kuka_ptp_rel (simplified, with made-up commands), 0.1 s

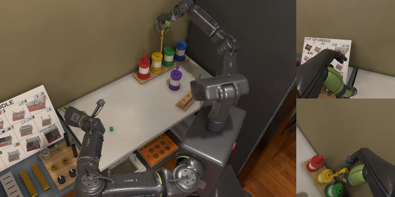R joints 117 75 -93 70 90 -76 -5, 506 -560 1168, 1 -3 -100, 100 -1 1, 8, tips 15 35 124, 24 57 126, 6 59 124, -10 43 56, -22 41 51. L joints 107 43 -113 108 30 -43 124, 607 93 1085, 39 -52 -76, -92 -25 -30, 80, tips 15 1 124, 23 -95 125, 6 -94 125, -10 -40 66, -22 -39 60. Torso joints 443. Base. Camera -28 694 2148, 28 -60 -75, -88 -48 5

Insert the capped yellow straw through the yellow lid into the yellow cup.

R: PTP_REL {A1 -0.94, A2 -1.03, A3 -0.33, A4 -1.59, A5 -0.60, A6 0.89, A7 0.83}
R: GRIP(0.0)
L: PTP_REL {A1 0.00, A2 0.02, A3 0.01, A4 0.05, A5 -0.03, A6 -0.03, A7 0.02}
L: GRIP(80.6)
